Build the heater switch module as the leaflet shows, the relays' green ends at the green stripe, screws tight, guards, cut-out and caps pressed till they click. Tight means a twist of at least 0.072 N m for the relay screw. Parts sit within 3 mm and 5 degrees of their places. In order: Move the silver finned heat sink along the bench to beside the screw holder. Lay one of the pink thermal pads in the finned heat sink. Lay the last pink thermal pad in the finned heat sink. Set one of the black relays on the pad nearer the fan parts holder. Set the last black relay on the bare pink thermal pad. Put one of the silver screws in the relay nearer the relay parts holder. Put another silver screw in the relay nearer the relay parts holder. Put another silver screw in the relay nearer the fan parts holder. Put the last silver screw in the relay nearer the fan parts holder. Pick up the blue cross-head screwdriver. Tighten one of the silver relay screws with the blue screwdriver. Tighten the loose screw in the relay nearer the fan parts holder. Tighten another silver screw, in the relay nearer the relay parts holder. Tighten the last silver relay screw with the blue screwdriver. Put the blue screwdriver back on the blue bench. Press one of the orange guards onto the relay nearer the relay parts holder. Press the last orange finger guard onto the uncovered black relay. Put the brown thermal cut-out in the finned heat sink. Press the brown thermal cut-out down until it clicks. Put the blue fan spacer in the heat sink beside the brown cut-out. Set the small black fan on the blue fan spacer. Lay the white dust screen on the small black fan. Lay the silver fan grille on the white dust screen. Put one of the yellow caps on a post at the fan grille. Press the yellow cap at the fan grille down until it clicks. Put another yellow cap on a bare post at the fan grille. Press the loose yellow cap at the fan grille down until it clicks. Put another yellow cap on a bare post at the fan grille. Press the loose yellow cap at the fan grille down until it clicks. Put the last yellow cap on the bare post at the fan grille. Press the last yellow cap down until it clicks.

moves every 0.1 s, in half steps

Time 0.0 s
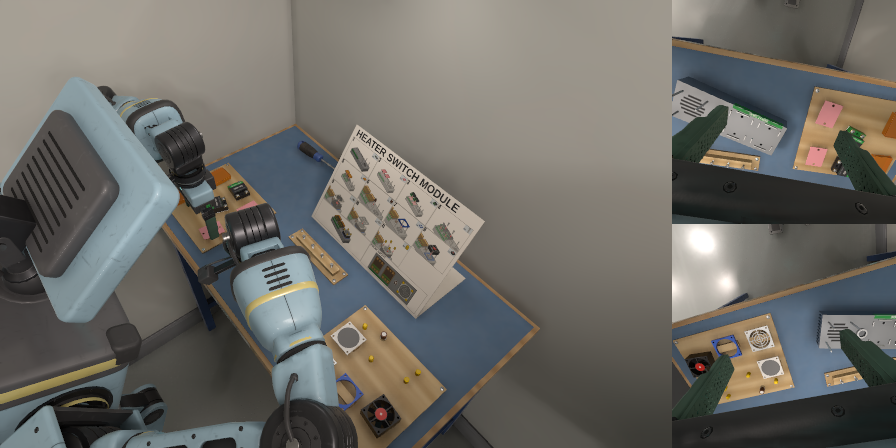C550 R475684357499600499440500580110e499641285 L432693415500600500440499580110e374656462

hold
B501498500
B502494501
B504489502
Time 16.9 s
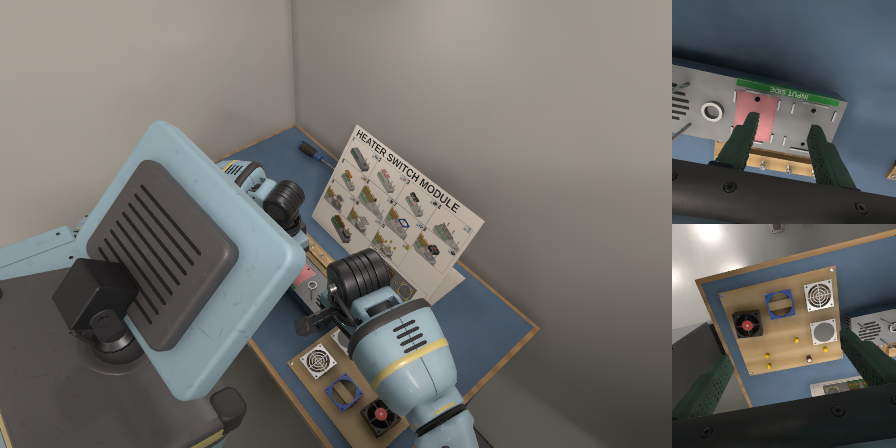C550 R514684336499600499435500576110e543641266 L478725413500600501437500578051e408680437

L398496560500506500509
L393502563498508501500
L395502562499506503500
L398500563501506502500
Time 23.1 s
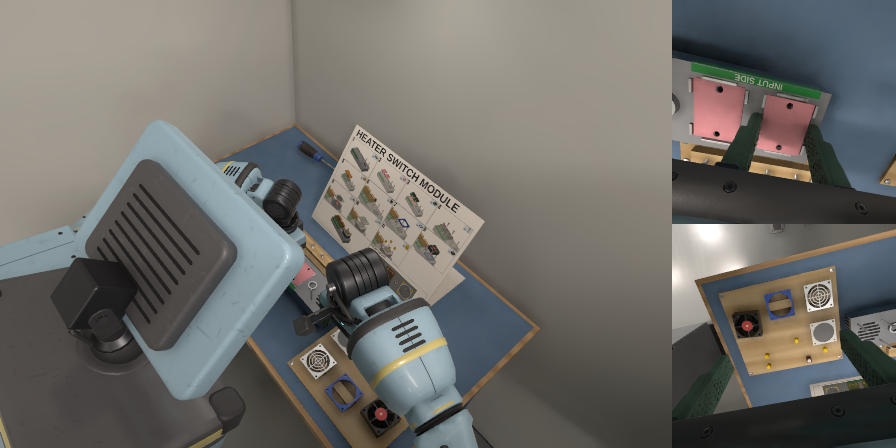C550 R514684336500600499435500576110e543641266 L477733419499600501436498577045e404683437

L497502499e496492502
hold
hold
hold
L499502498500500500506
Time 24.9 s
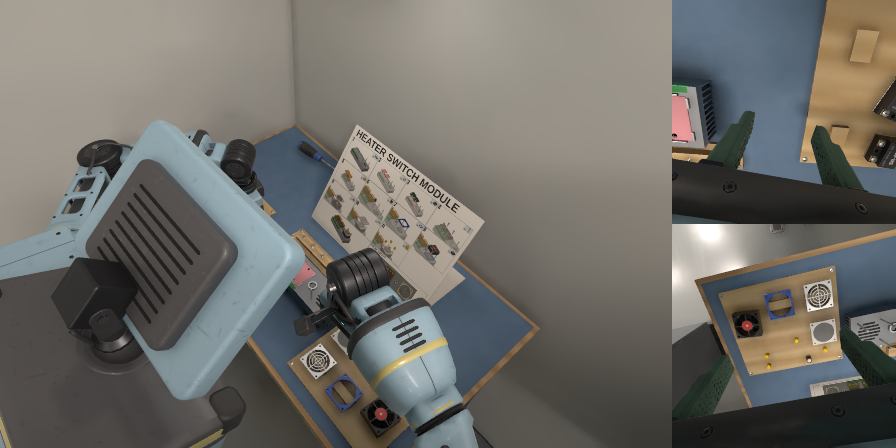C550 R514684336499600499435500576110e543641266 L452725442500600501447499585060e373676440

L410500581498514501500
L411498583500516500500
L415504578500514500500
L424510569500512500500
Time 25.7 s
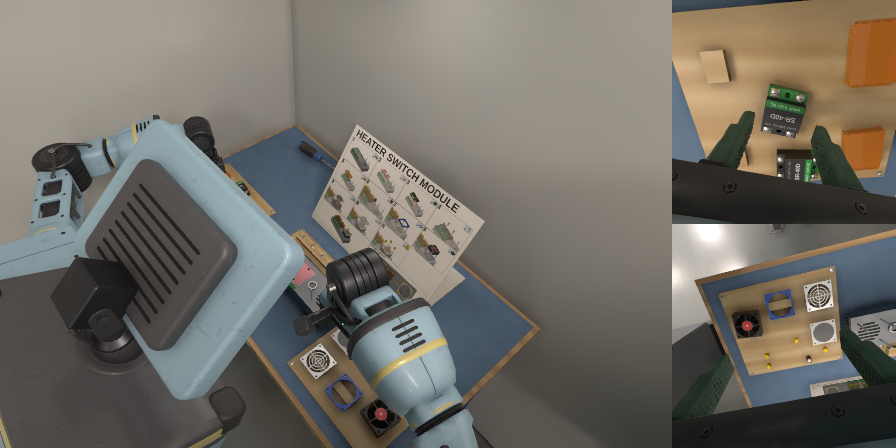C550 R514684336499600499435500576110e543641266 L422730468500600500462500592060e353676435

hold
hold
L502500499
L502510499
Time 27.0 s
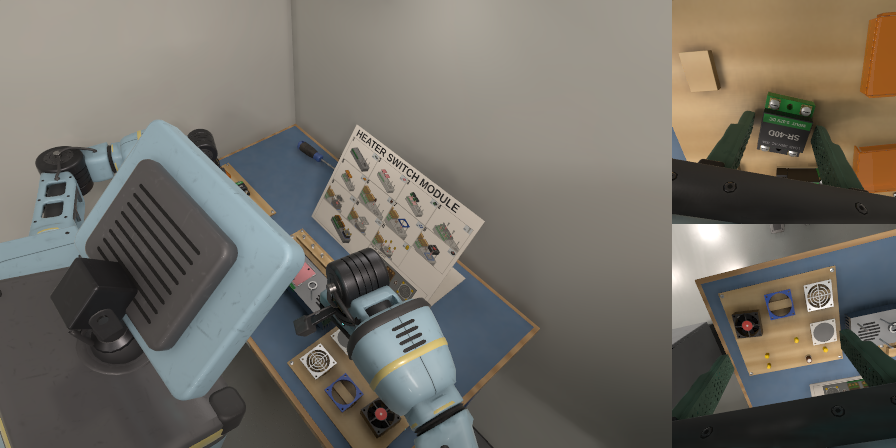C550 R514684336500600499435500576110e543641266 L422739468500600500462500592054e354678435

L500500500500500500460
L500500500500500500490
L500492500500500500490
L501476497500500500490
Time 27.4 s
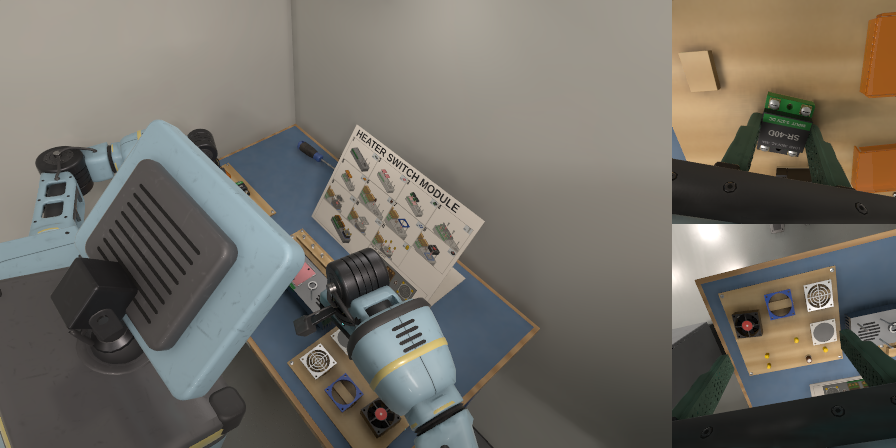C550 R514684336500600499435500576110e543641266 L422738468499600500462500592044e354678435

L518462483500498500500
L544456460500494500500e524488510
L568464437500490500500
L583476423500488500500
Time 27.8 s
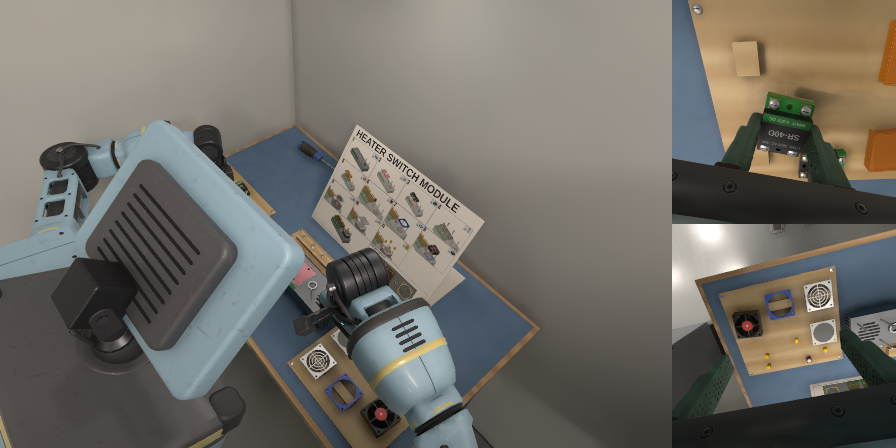C550 R514684336500600499435500576110e543641266 L431730460500600500458499591044e358676436

L588484415500488500500
L588486415500488500500
L588486415499488498500e580502513
L589486417499488498500e587500509
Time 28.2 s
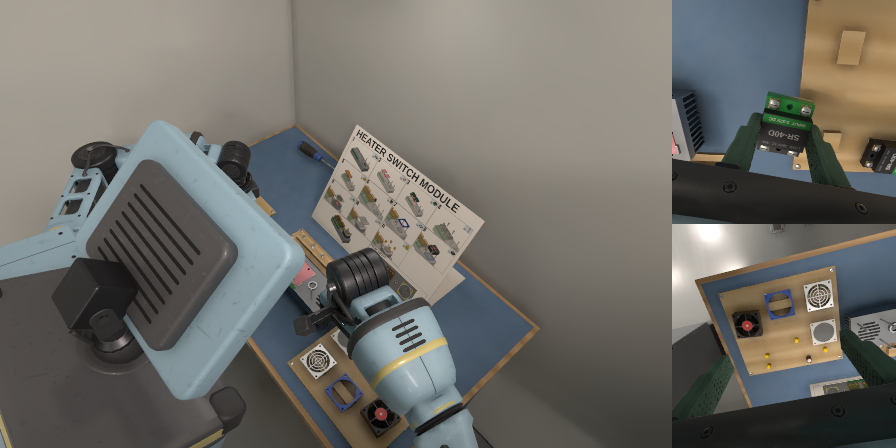C550 R514684336500600499435500576110e543641266 L448728444499600501451499587044e374678440

L588486415500488500500e591502505
L588486415500488500500e599502498
L589486417500488500500e603500492
L589486417500488500500e605498483
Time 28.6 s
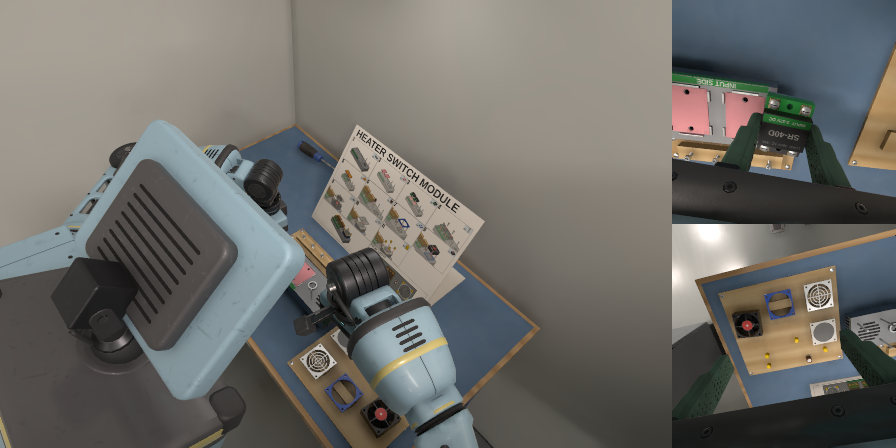C550 R514684336500600499435500576110e543641266 L467724426499600501443499582044e395678439

L586490416500488500500e604500477
L581494423500490500500e594502471
L560508442500492500500e571506475
L530520472e533506486
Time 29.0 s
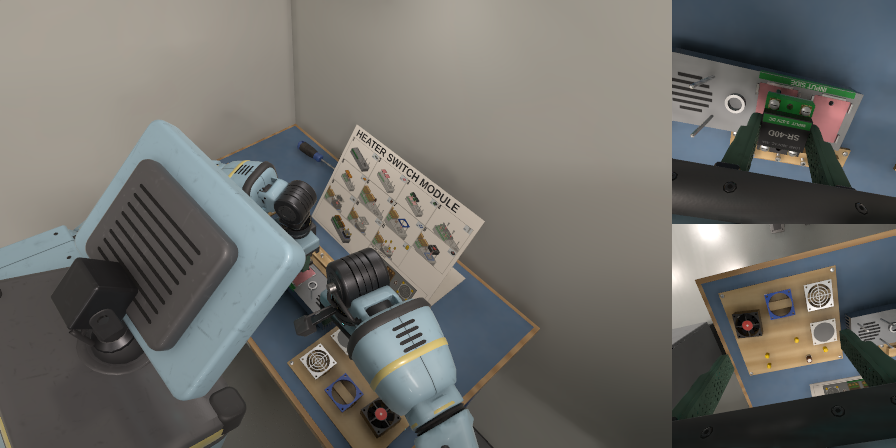C550 R514684336500600499435500576110e543641266 L486723409499600501436498577044e416678434

L507526492
hold
hold
hold
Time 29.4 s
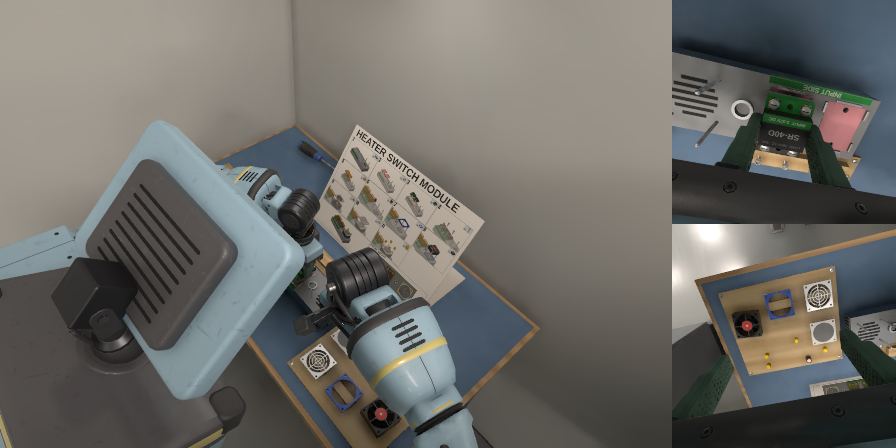C550 R514684336500600499435500576110e543641266 L488727406499600501436498576044e417679433

L498504501500500504500
L496508502502500508500
L498508501503500510500
L500506500503500510500
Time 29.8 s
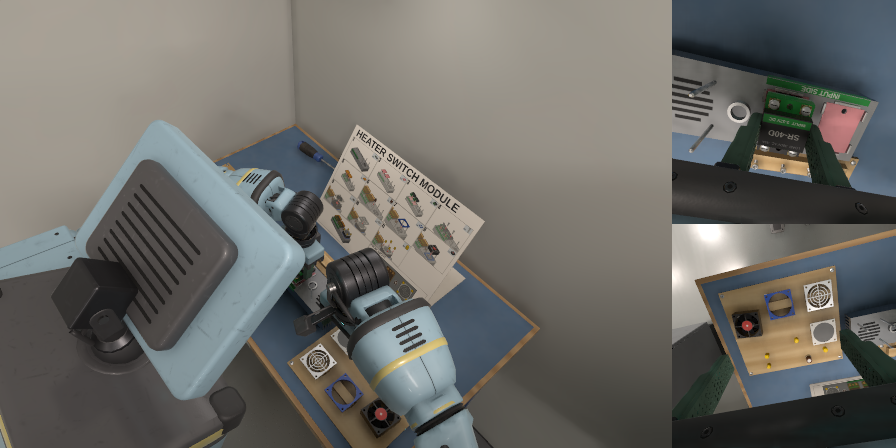C550 R514684336500600499435500576110e543641266 L487728407494600503436494576044e419679432

L498508501501500506500
L500508500
L504506498
L508502498
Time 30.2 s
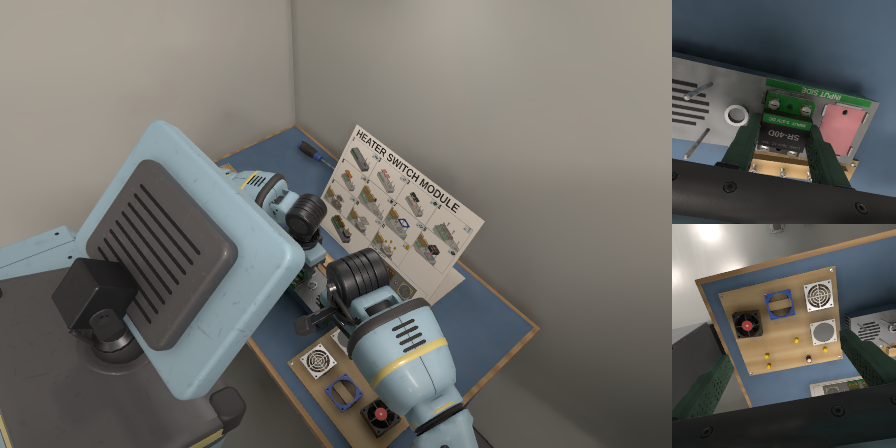C550 R514684336500600499435500576110e543641266 L487729407492600503436492576044e420680432

L506502499499500498500
L503502501499500494500
L503502501497500490500
L503502501498500492500
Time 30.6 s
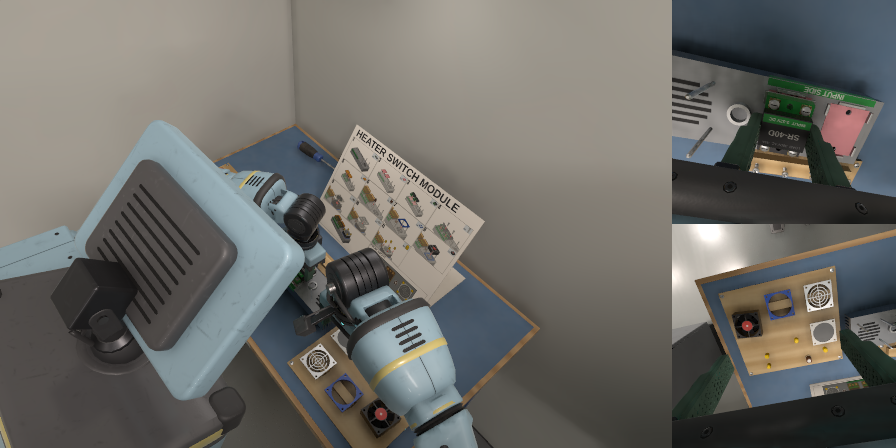C550 R514684336500600499435500576110e543641266 L488730407495600502436495577044e419680432

L500502500498500492500
L500502500498500492500
hold
L498500501
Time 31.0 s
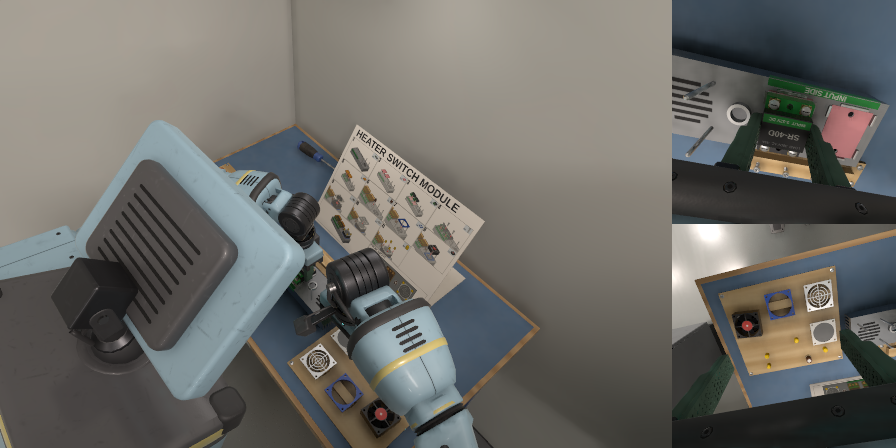C550 R514684336500600499435500576110e543641266 L488730407499600501436499577044e416681433

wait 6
L498500501
hold
hold
L497500499500500500510
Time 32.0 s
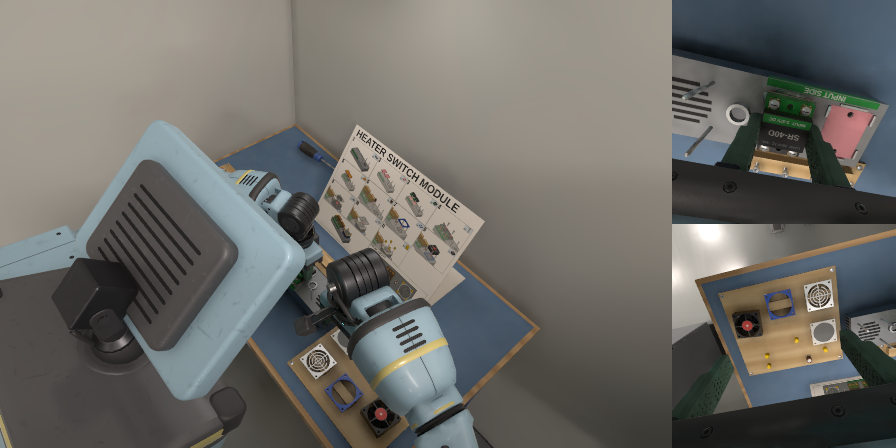C550 R514684336499600499435500576110e543641266 L488730407500600501436499577045e416681433

L497500499500500500509
L500500500
hold
L500492500
L500478500
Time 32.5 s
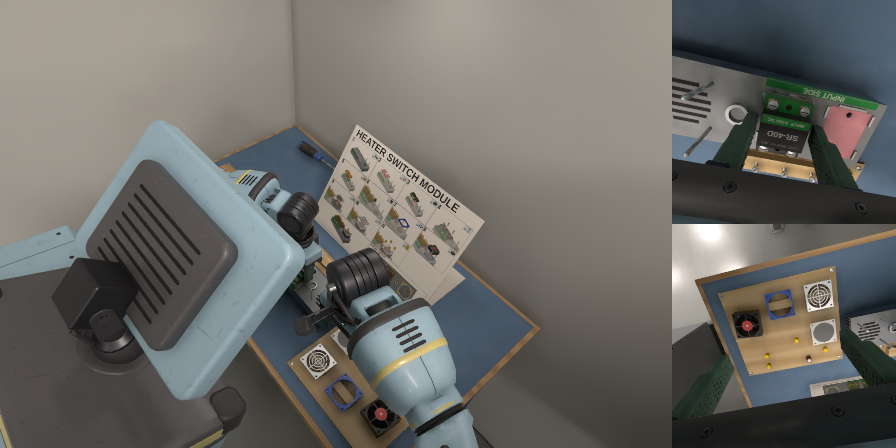C550 R514684336499600499435500576110e543641266 L487730407500600501436499577053e416681433

L492462511500506500500
L479452532500520500500
L462460560500536500500
L447484582500550500500
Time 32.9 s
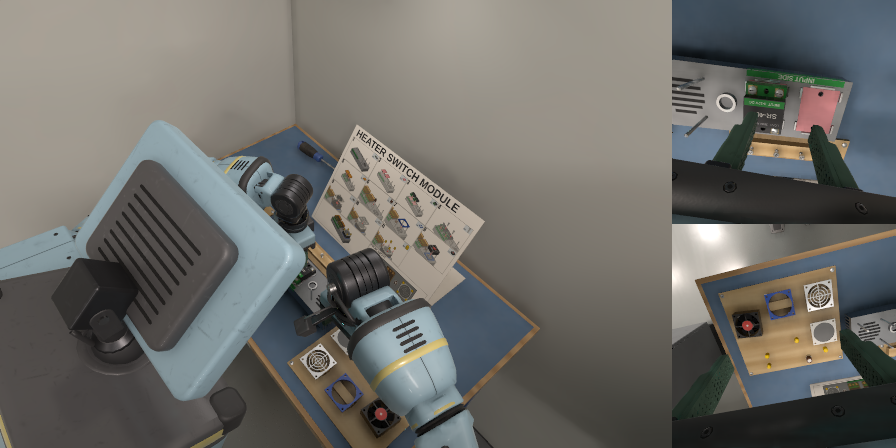C550 R514684336499600499435500576110e543641266 L483721414500600501448499585053e410677436

L438500595500556500507e418492522
L435506597500560500500e418492517
L436504599503560501500e423494513
L437508596503560501500e431498508
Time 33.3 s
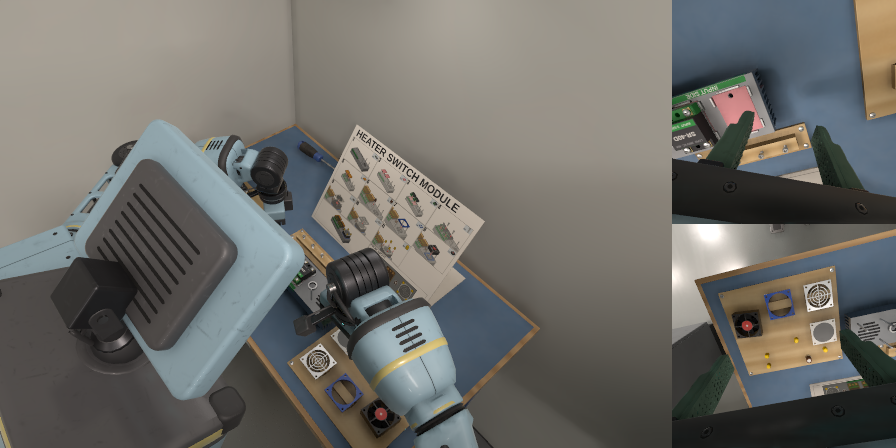C550 R514684336500600499435500576110e543641266 L470721432500600500484500599060e393676440

L437506596500560500500e434494504
L435506597500560500500
L437504596501560502500
L437506596501560502500
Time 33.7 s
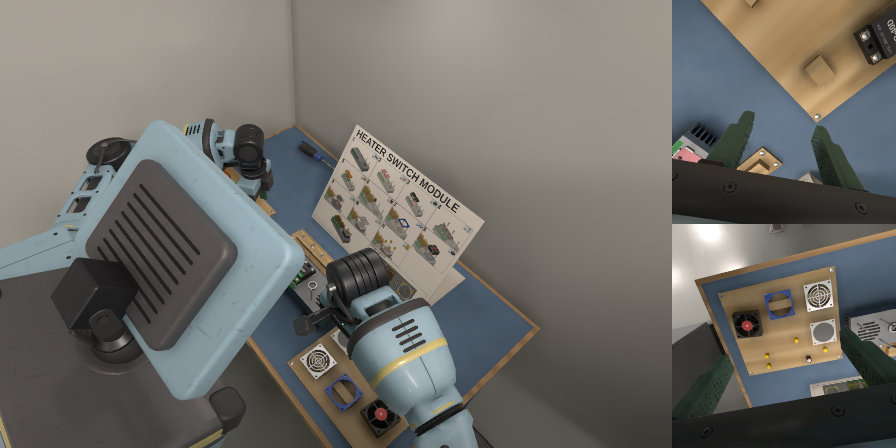C550 R514684336500600499435500576110e543641266 L455723456500600500533500594060e380675440

L438504598502562499500
L437506596502562499500
L439510593503558501500
L447520582501552502500
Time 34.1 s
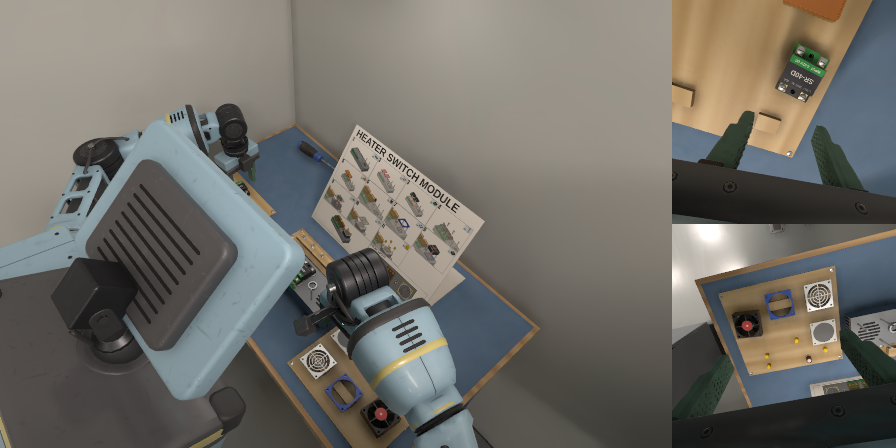C550 R514684336500600499435500576110e543641266 L441724476500600500571500570060e373676440

L463528557501536502500e497500499
L482532526502518499500
L497524506502506499500
hold
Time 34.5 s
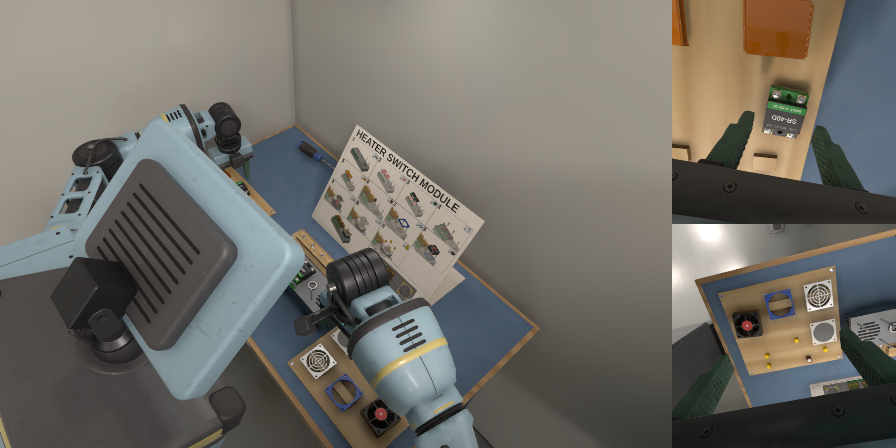C550 R514684336500600499435500576110e543641266 L436730484500600500582500557060e373676440

L502502499
hold
hold
L500518500
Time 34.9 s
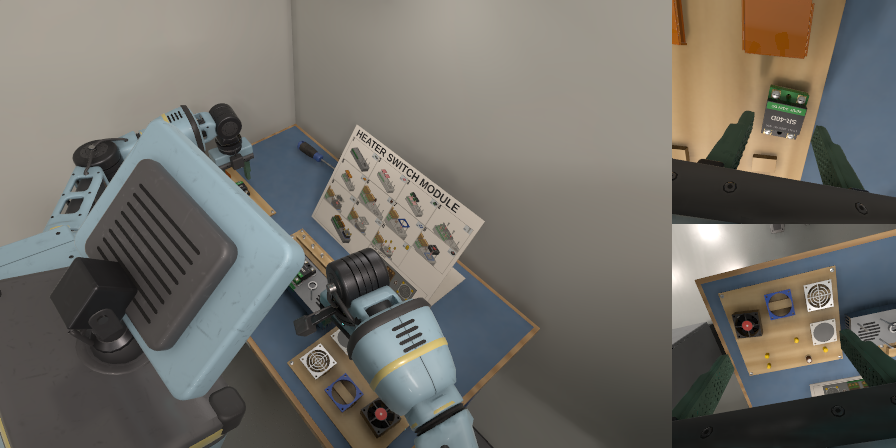C550 R514684336500600499435500576110e543641266 L436730484500600500582500557060e373677440

L500534500
L502540499
L502536499
L500522500
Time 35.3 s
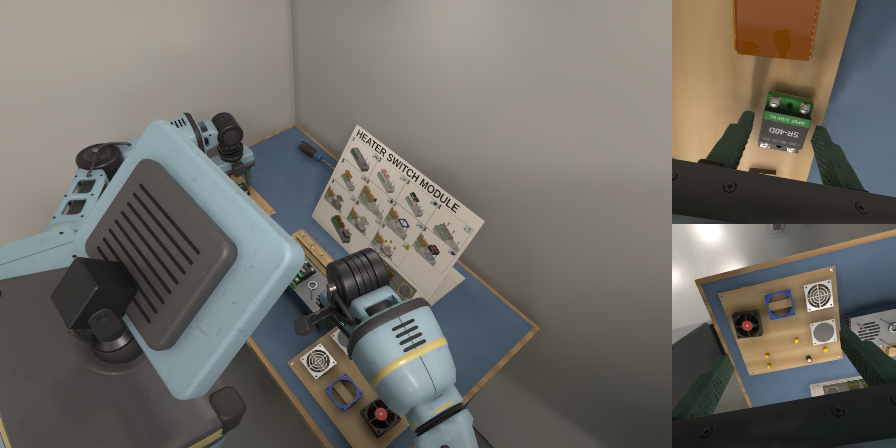C550 R514684336500600499435500576110e543641266 L436737484500600500582500557060e373679439

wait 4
L502500499
hold
hold
hold
L500500500500500500460
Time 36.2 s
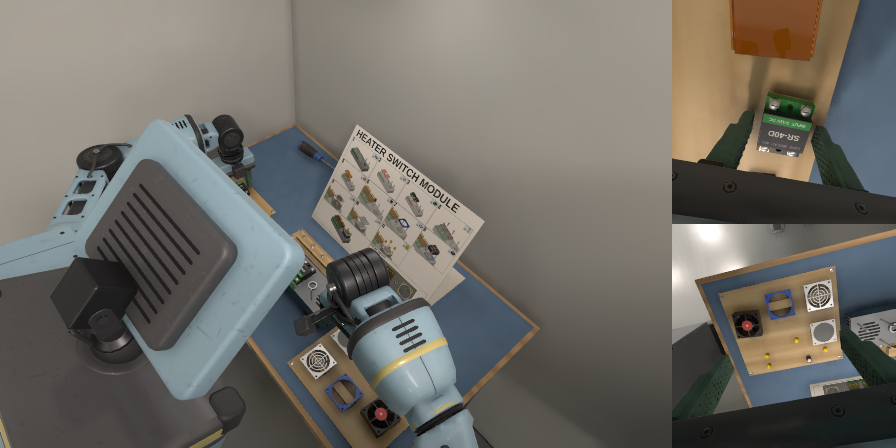C550 R514684336500600499435500576110e543641266 L436739484500600500582500557060e373680439

L500500500500500500460
L500500500500500500460
L500500500500500500460
L500500500500500500490
L500500500500500500490
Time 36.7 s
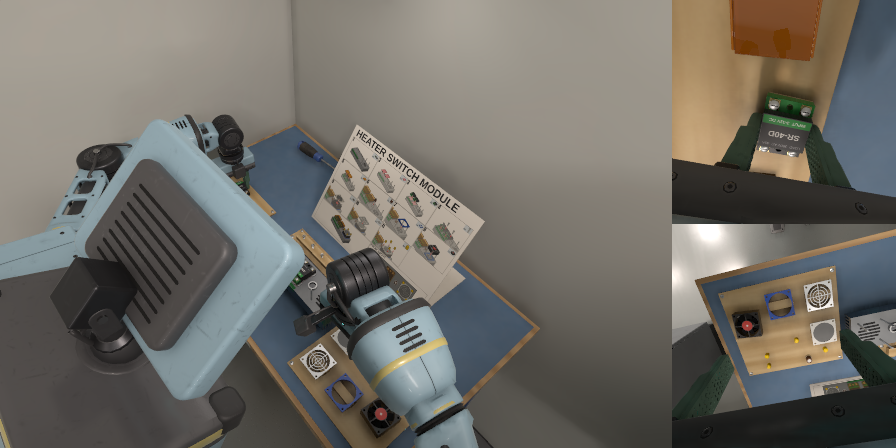C550 R514684336500600499435500576110e543641266 L436739484500600500582500557044e373680439

L502492499500500500490
L501476497500498500500
L511462483500486500500
L528456455500466500500
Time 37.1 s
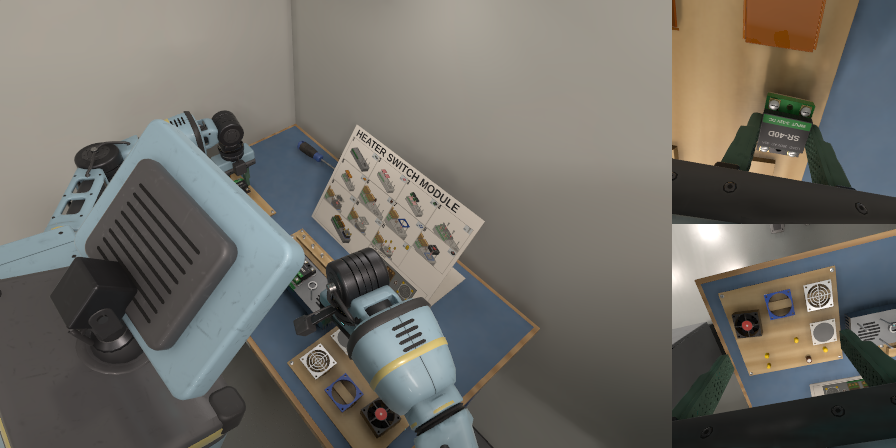C550 R514684336500600499435500576110e543641266 L438734481500600500577500563044e373678439

L544460430500450500500
L552470417498440501500e510490501
L555480413497436499500e520494503
L557484412499436498500e524498503
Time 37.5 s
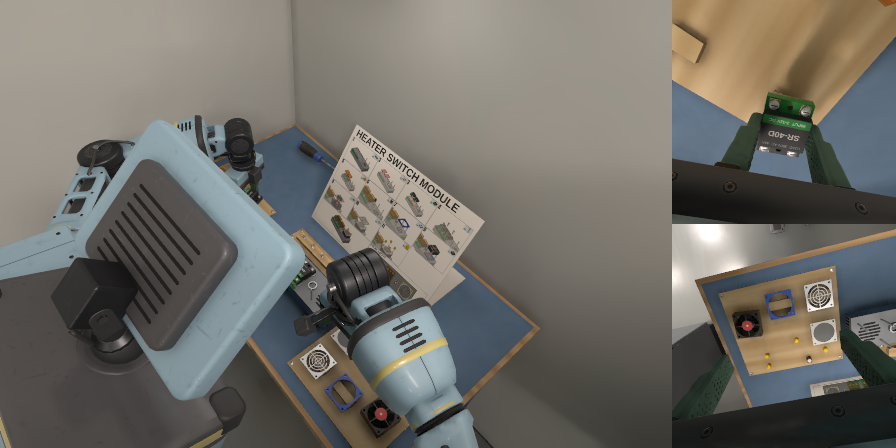C550 R514684336500600499435500576110e543641266 L449727463500600501542499591044e375677440

L556484410498434501500e533498502
L556484410498434501500e538498502
L558482411499434498500
L554484411500434500500
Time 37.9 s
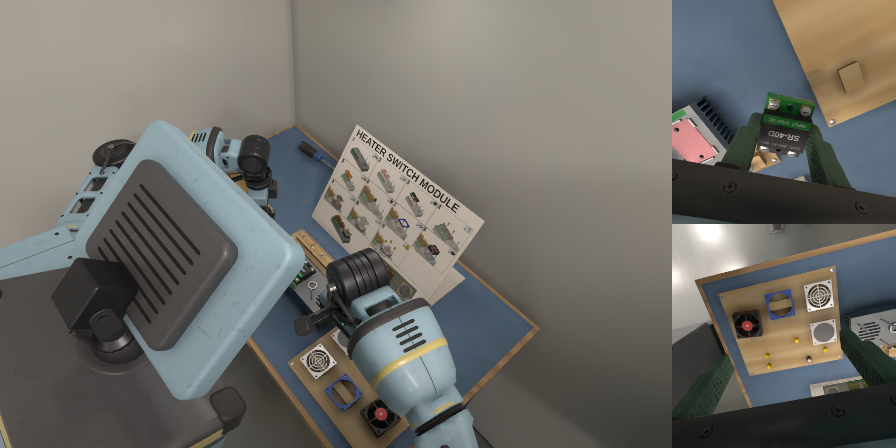C550 R514684336499600499435500576110e543641266 L460725446500600501501499600044e384676440

L556482410498434501500
L556482410497434499500
L554490416499436498500e560500492
L550504420500440500500e560500490
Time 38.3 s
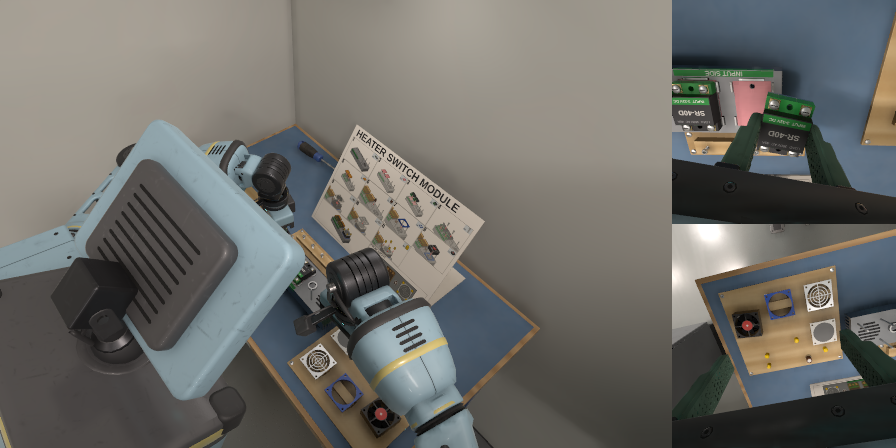C550 R514684336500600499435500576110e543641266 L472721427500600501453499589044e397677439

L537518439500454500500
L519528472499476498500
L505526493
L498514501
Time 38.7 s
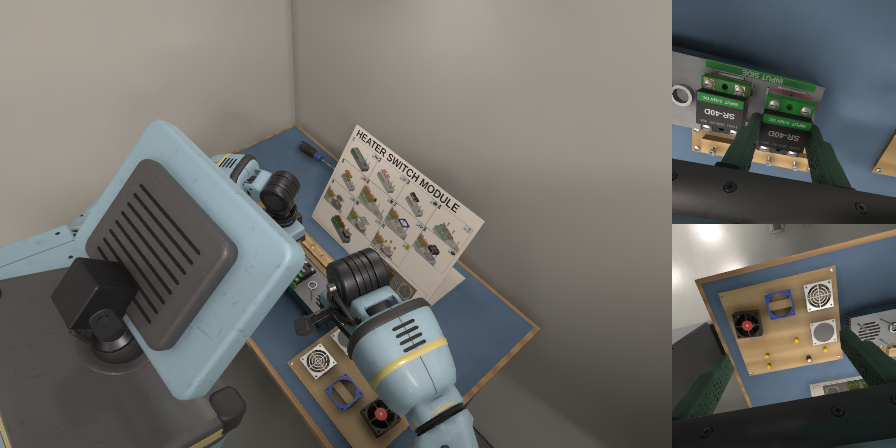C550 R514684336500600499435500576110e543641266 L477726419500600501436499577044e403679438

hold
hold
hold
L500502500501500506500
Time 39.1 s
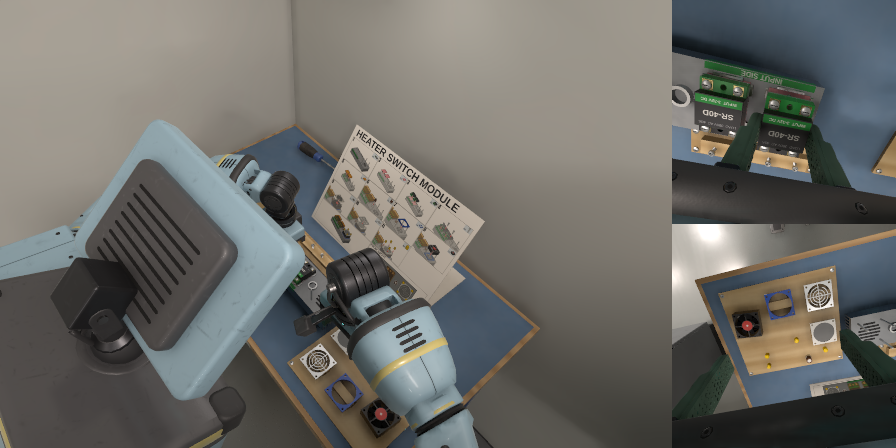C550 R514684336500600499435500576110e543641266 L477727419500600501436499577044e403679438

L498506501501500511500
L500508500502502512500
L500508500502502512500
L500510500
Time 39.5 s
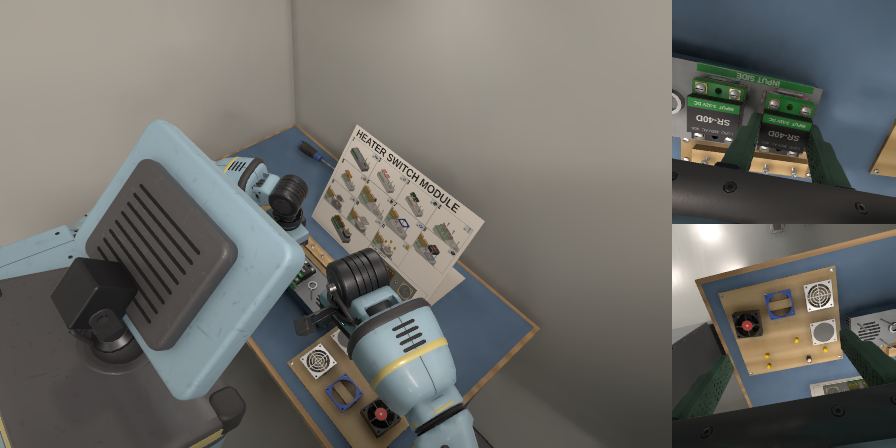C550 R514684336500600499435500576110e543641266 L477729419491600502437492577044e407679437

L500510500
L502506499
L506502499
L506502499498500496500
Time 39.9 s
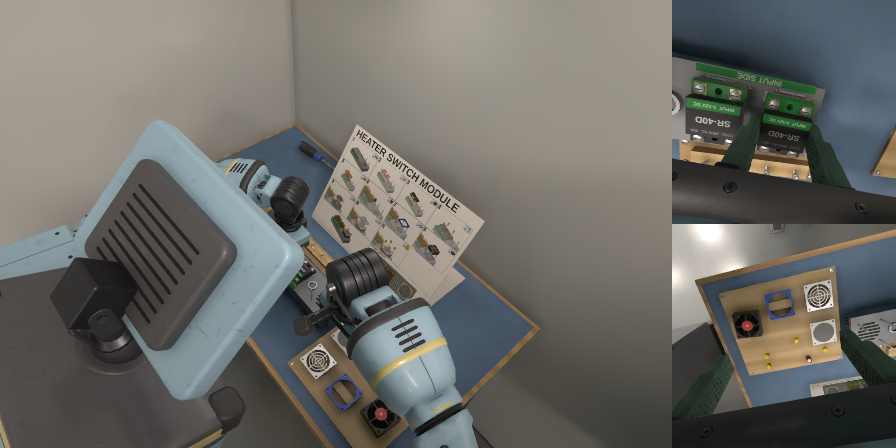C550 R514684336500600499435500576110e543641266 L477729419491600502437492577044e408680436

L504502500499500494500
L503504501498500492500
L503504501498500492500
L501504502498500492500
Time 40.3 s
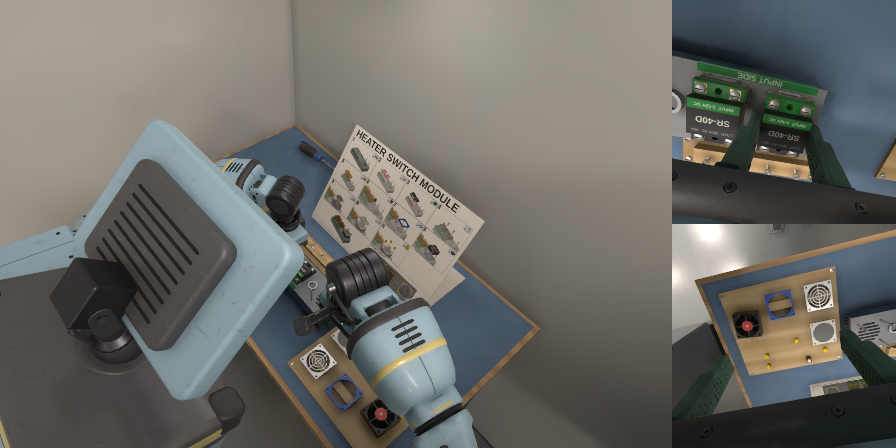C550 R514684336500600499435500576110e543641266 L477730419495600501436496577044e406681437

L500502500499500494500
L500502500500500496500
L498500501
hold
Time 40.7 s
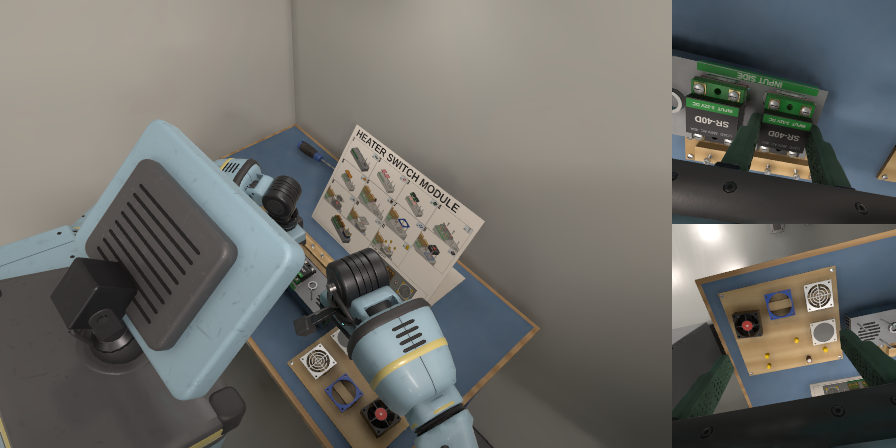C550 R514684336499600499435500576110e543641266 L477730419499600501436499577044e404681437

hold
hold
L500500500498500501510
L500500500498500501509
hold
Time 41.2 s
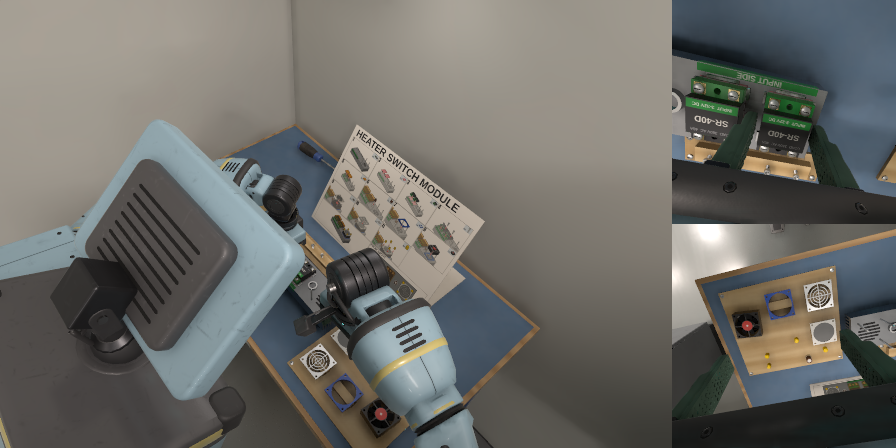C550 R514684336500600499435500576110e543641266 L477730419498600500436499577054e404681437

hold
L500494500
L500484500
L507468505
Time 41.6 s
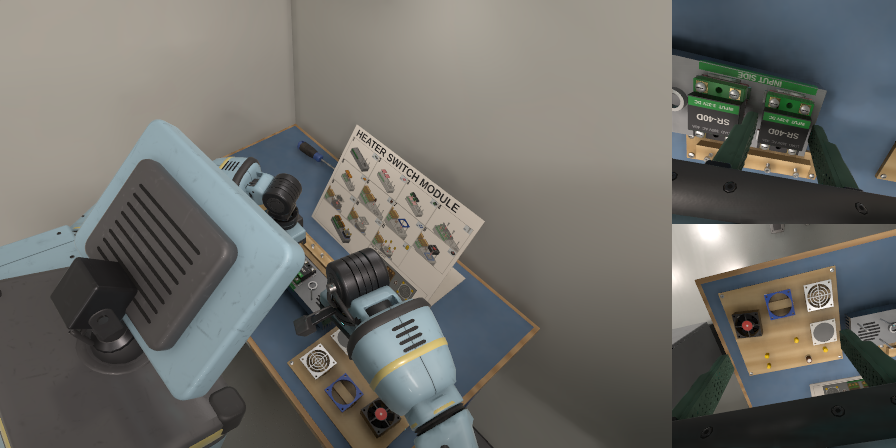C550 R514684336500600499435500576110e543641266 L477729419499600500436499577053e404681438

L518452513
L540458526
L563484545501500497500e550482486
L572512552501500497473
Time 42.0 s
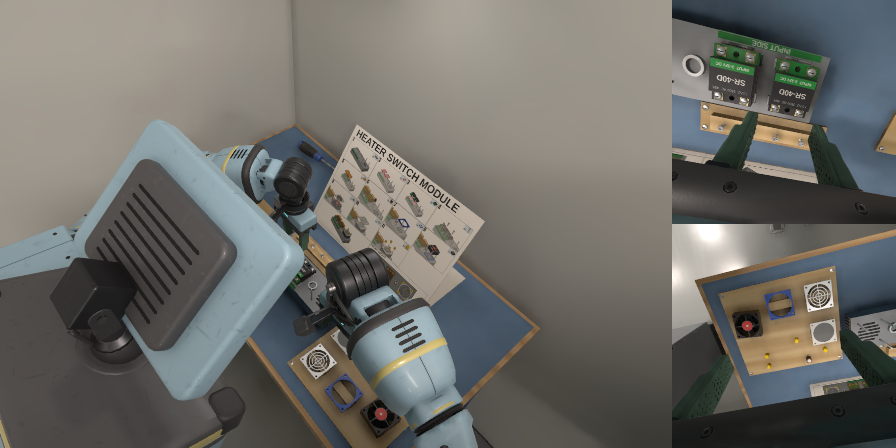C550 R514684336500600499435500576110e543641266 L486721425499600500436500577053e411677436

L562528546
L541534530
L517532514
L504522503
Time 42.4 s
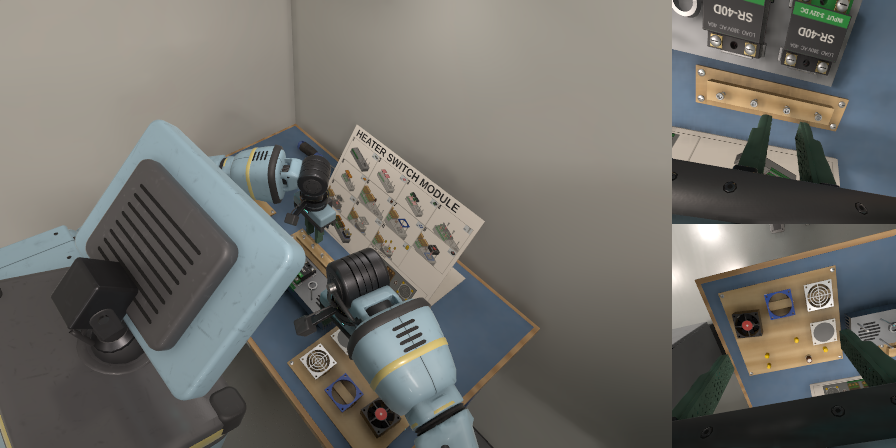C550 R514684336500600499435500576110e543641266 L495727432499600499436500577026e418679433

L500510500
hold
hold
L499516503
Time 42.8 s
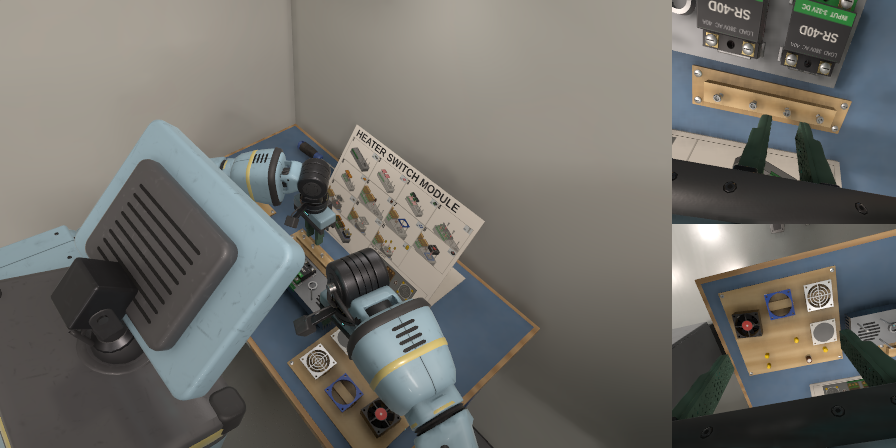C550 R514684336500600499435500576110e543641266 L495729432500600500436500577026e418679433

L498530505
L498536505
L501532502
L500520500
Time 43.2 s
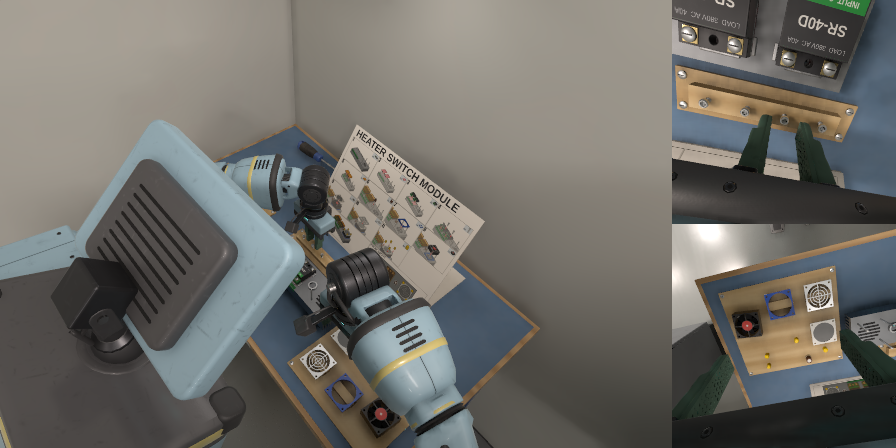C550 R514684336500600499435500576110e543641266 L495735433500600500436500577026e418683432

L500508500
hold
hold
L500500500500500500474
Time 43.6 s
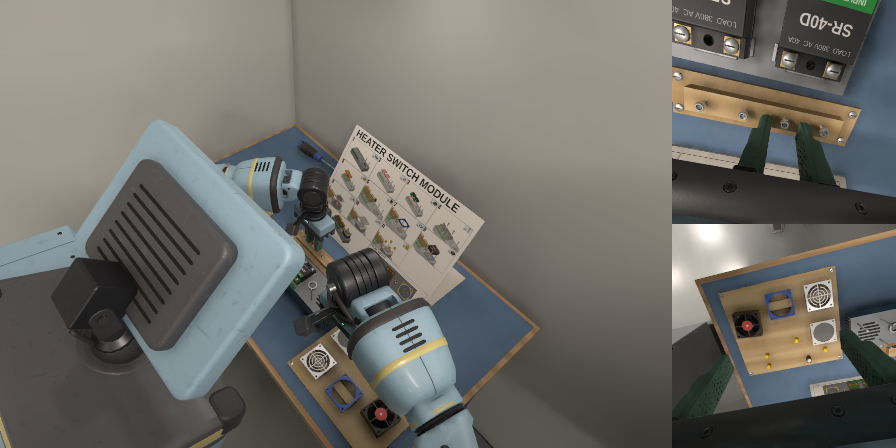C550 R514684336500600499435500576110e543641266 L495737433500600500436500577026e418683432

hold
hold
hold
L500496500
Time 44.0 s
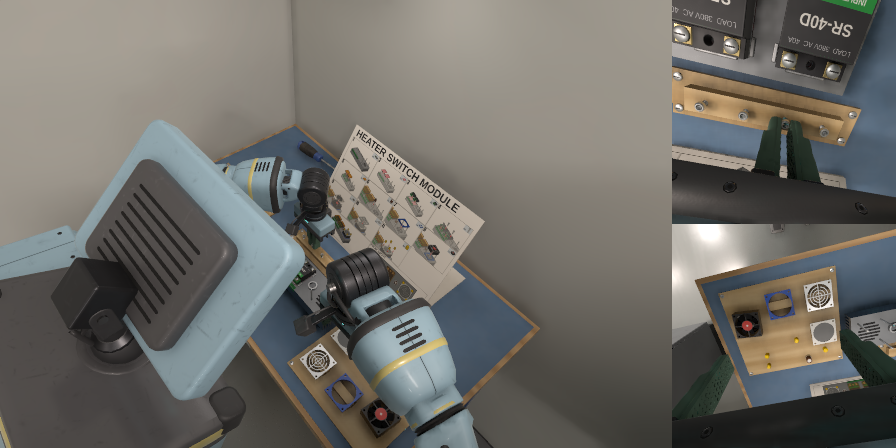C550 R514684336500600499435500576110e543641266 L495737433500600500436500577008e418683432

L500484500
L499466498
L484442488e485468510
L467424477
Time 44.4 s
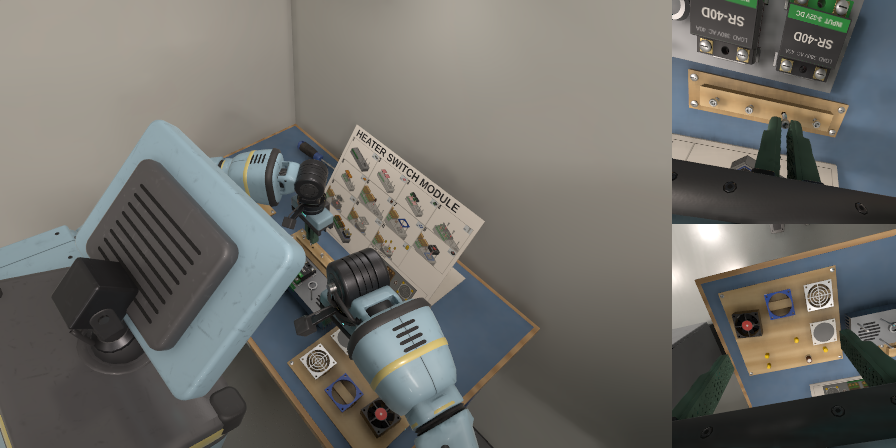C550 R514684336499600499435500576110e543641266 L493727431500600500436500577008e417679433

L450426463
L442446457
L458484469
L482516487
